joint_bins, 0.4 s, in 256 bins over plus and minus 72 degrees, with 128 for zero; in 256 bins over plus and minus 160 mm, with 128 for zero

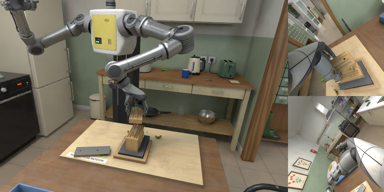R joints 43 44 -1 120 -106 61 -80, 556 -81 1474, 5 100 -3, 98 -6 -18, 104, tips 9 -10 133, 25 112 135, 7 113 135, -11 113 131. L joints 36 78 -60 109 -116 105 -17, 383 469 994, -2 -1 -100, 53 -85 0, 34, tips 13 -16 134, 17 -84 135, 7 -49 68, -11 -47 60. Torso joints 903. Camera 1005 912 1370, -78 -51 -35, -56 83 4

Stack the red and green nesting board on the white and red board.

128 128 128 128 128 128 128 255 128 128 128 128 128 128 128 128 128 128 128 128 127 127 124 132 117 123 119 47 129 128 128 128 128 128 128 128 128 128 128 128 128
